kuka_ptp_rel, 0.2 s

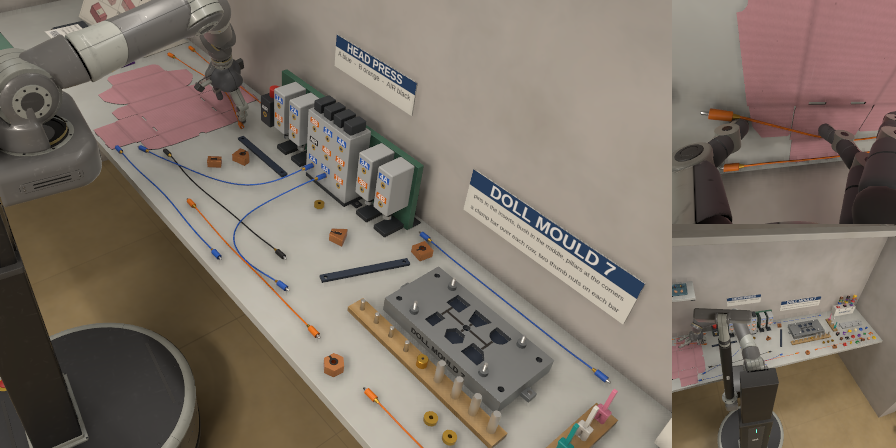R joints -6 76 46 75 -79 45 -40, 651 416 35, 18 21 -96, -18 97 18, 96, tips 0 -61 176, 30 125 157, 0 59 178, -30 124 157. Torso joints 866. Base. Camera -28 -1224 1107, 42 62 -66, 86 -51 6

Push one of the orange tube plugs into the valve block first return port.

PTP_REL {A1 0.29, A2 -0.77, A3 0.39, A4 0.13, A5 0.58, A6 0.67, A7 -0.82}
GRIP(96.3)
